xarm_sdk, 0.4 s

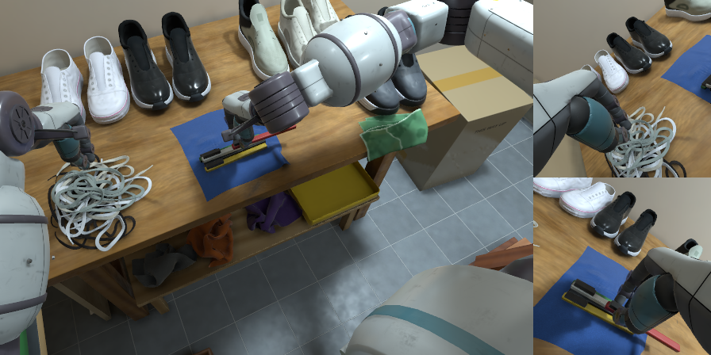R 668 27 839, 5 -1 -100, 98 -17 5, 6, tips 21 45 153, 29 71 154, 6 71 154. L 734 344 936, -1 1 -100, -91 42 1, 0, tips 21 -51 152, 30 -66 155, 6 -66 154. Base. Camera 196 320 1495, 44 -35 -83, -60 -80 1
right.set_servo_cartesian([667.7, 27.0, 838.7, 177.2, 0.1, 80.4])
right.set_gripper_position(42)
right.move_thumb(21.5, 44.7, 153.1)
right.move_index(29.3, 71.3, 154.2)
right.move_middle(6.1, 70.8, 154.4)
left.set_servo_cartesian([734.4, 343.7, 936.0, 179.3, 0.1, -115.1])
left.set_gripper_position(0)
left.move_thumb(20.5, -51.0, 152.4)
left.move_index(30.1, -65.7, 154.6)
left.move_middle(6.2, -65.9, 153.6)
base.move(0.0, 0.0, 0.0)

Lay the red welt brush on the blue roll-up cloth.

right.set_servo_cartesian([701.8, 76.1, 838.8, 177.1, -0.6, 80.9])
right.set_gripper_position(0)
right.move_thumb(23.2, 59.1, 148.4)
right.move_index(29.1, 62.6, 151.3)
right.move_middle(6.4, 66.2, 152.4)
left.set_servo_cartesian([734.2, 343.7, 936.1, 179.4, 0.0, -115.1])
left.move_thumb(20.7, -53.4, 151.6)
left.move_index(30.4, -63.5, 153.9)
left.move_middle(6.1, -65.9, 153.6)
